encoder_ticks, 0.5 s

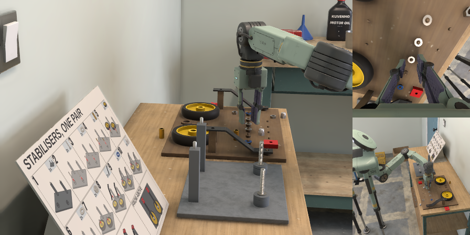R joints -31 110 84 103 69 91 4, 671 -189 58, 0 0 -100, -97 -24 0, 28. Torso joints 579. Base. Camera 859 1385 551, 2 -95 -30, -100 -2 0
1693,3300,3006,3215,2833,3084,2089,28,579,0,0,2048

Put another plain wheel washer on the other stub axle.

1691,3294,3012,3221,2840,3077,2088,28,579,0,0,2048
